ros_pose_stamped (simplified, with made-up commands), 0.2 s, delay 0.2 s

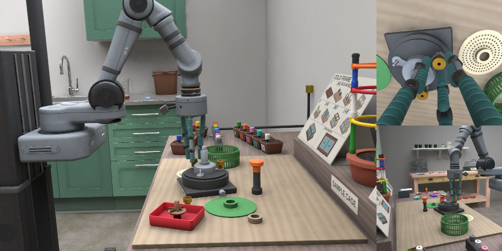R 473 27 111, 0 0 -100, -79 62 0, 31. Base. Camera 514 -1223 439, -4 98 -18, 100 4 -4
pose: {position: {x: 0.4728, y: 0.0268, z: 0.1107}, orientation: {x: -0.436, y: 0.900, z: 0.000, w: 0.002}}
gripper: {position: 0.0308}
base: {forward: 0.0000, left: 0.0000, turn_left: 0.000}

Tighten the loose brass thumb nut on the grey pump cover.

pose: {position: {x: 0.4730, y: 0.0267, z: 0.1085}, orientation: {x: -0.604, y: 0.797, z: 0.000, w: 0.001}}
gripper: {position: 0.0198}
base: {forward: 0.0000, left: -0.0001, turn_left: 0.000}
